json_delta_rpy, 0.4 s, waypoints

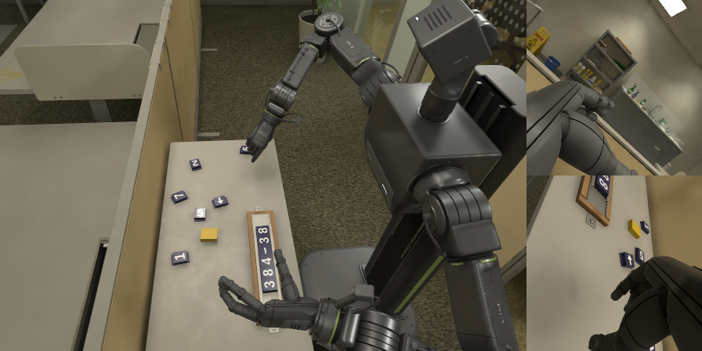R 409 -235 66, 24 -16 -96, 50 87 -2, 28, tips 13 11 104, 13 67 105, 5 37 63, -8 34 56, -18 33 50. L 477 310 339, 44 -90 3, -89 -45 -5, 81, tips 13 10 103, 18 -89 104, 3 -89 105, -11 -90 102, -24 -88 86. Base. Camera 510 568 829, -11 -68 -73, -99 11 4

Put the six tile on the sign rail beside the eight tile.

{"right": {"position": {"x": 16.3, "y": -85.7, "z": -19.7}, "rotation": {"roll": 0.0, "pitch": -2.2, "yaw": 21.6}, "thumb": {"thumb_x": 0.1, "thumb_y": 0.2, "thumb_z": -0.1}, "middle": {"middle_x": 0.0, "middle_y": 0.0, "middle_z": 0.1}, "ring": {"ring_x": 0.0, "ring_y": 0.0, "ring_z": 0.5}, "little": {"little_x": 0.2, "little_y": 0.0, "little_z": 0.7}}, "left": {"position": {"x": 0.7, "y": 0.0, "z": -0.3}}, "base": {"forward": -0.1, "left": -0.1, "turn_left": 0.0}}
